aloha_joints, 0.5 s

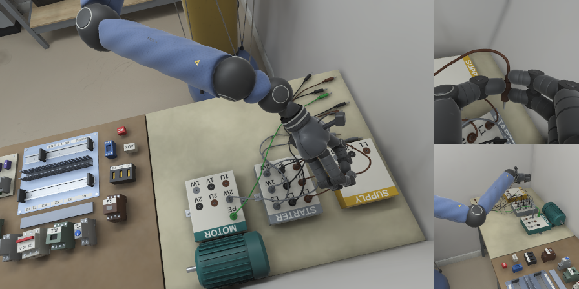R joints 66 27 -64 78 -33 -25 138, 1120 4 237, 73 45 -51, 67 -63 40, 2, tips 0 -13 158, 15 11 159, -15 13 160. Torso joints 809. Camera 1202 -289 846, -40 4 -92, 31 95 -9
[1.144, 0.465, -1.118, 1.354, -0.576, -0.444, 2.407, 0.02, 0.000, -0.013, 0.158, 0.015, 0.011, 0.159, -0.015, 0.013, 0.160, 0.809]

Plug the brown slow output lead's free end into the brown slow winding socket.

[0.895, 0.631, -0.961, 1.426, -0.174, -0.178, 2.471, 0.00, 0.000, 0.005, 0.146, 0.015, -0.003, 0.151, -0.015, -0.003, 0.151, 0.811]
